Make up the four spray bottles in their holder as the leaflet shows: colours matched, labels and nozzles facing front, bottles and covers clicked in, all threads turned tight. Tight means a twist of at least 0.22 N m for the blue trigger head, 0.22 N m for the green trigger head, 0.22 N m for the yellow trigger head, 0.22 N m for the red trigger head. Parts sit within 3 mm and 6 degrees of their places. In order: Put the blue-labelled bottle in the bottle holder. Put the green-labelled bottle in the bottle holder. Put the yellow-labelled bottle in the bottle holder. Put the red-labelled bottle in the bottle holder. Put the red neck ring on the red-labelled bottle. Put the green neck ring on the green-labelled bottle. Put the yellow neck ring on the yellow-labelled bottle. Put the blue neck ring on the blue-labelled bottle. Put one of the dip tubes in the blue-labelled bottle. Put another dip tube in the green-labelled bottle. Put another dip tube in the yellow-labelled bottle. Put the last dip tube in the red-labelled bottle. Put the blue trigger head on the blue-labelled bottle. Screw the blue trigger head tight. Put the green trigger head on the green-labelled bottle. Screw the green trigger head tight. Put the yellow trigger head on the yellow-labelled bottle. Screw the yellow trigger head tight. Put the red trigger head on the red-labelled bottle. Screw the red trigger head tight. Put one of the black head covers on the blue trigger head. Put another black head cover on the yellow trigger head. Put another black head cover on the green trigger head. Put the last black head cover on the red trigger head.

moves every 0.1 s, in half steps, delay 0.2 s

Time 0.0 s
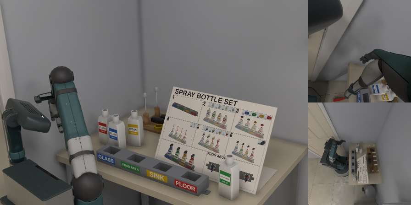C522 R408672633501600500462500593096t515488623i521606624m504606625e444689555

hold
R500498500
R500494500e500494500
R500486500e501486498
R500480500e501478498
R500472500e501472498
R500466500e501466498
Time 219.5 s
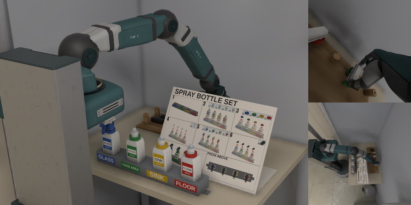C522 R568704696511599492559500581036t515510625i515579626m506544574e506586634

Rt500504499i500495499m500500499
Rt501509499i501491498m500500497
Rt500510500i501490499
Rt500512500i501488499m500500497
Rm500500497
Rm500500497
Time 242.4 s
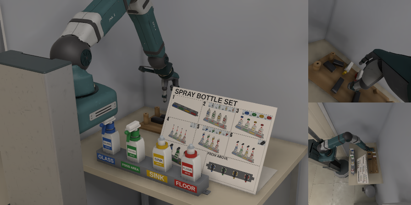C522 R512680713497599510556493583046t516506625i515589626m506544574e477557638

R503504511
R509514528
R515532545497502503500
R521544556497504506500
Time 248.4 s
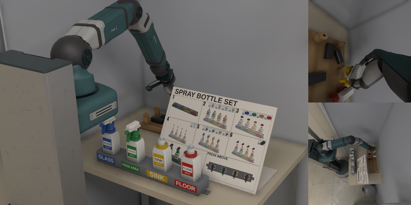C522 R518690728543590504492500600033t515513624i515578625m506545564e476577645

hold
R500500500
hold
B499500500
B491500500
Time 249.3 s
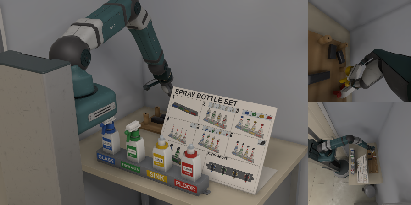C522 R515689724543590503492500600033t515513624i515579625m506545564e473572641

B444500500
B450500500
B461500500
B476500500
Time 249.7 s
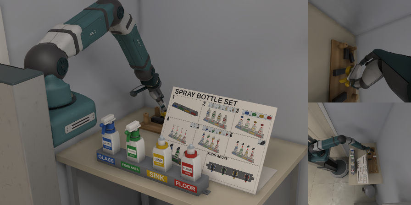C522 R502689705543590503492500600033t515513624i515578625m506545564e460572623

hold
hold
hold
hold
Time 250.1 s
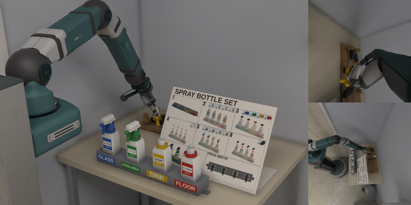C522 R495688695543590503492500600033t515513624i515578625m506545564e454572614

hold
hold
Rt502511499m500500499
hold
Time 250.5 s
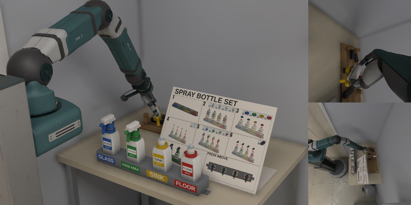C522 R495688696543590503492500600033t515513624i515578625m506545564e454572614

hold
R493480485
R485460464497500500500
R478444433493500502500
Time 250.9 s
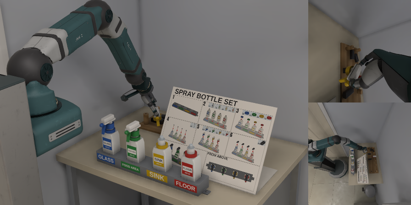C522 R496689696543590503492500600033t516513624i515578625m506545563e454572614

R476438406489500503500
R484438389486502503500
R495442380486506503500
R505448378489508503500
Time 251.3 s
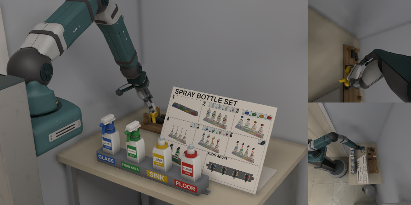C522 R491678683542591500492504600033t516513624i515578625m506545563e452556609

R511452378493510502500
R517458384496512499500
R521466388500512497500
R523472395501512496500
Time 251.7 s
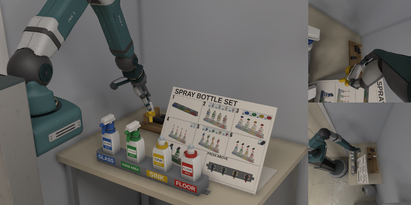C522 R490667658541591492497510599033t516513624i515578625m506545563e451538597

R523478403503514494500t500511499
R520484412504512493500
R519490419504512493500
R518496429504512493500
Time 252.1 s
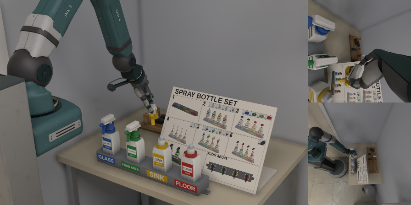C522 R493661637543590490506508599033t516513624i515578625m506545563e452528585

R517504439504510493500
R513514452504508493500
R509520462506506494500
R506520476504504496500
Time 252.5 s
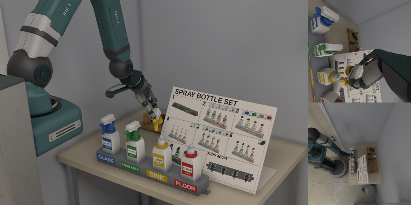C522 R496659622547588490514504599033t516513624i515578625m506545563e454526580

R504520487
R501516493
R500510497500500500500
R501504499
